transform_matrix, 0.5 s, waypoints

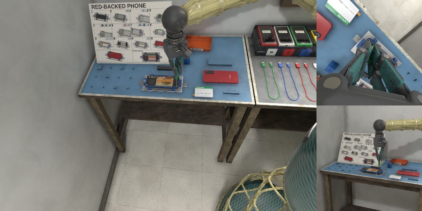R 709 -55 958, 0 -1 -100, 46 89 -1, 6. Base. Camera 271 425 1585, 46 -37 -81, -72 -69 -9
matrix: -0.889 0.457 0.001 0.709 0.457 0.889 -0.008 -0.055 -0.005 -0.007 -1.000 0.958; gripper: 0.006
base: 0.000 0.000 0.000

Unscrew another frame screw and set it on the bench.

matrix: -0.843 -0.537 -0.004 0.708 -0.537 0.843 0.000 -0.055 0.004 0.002 -1.000 0.950; gripper: 0.000
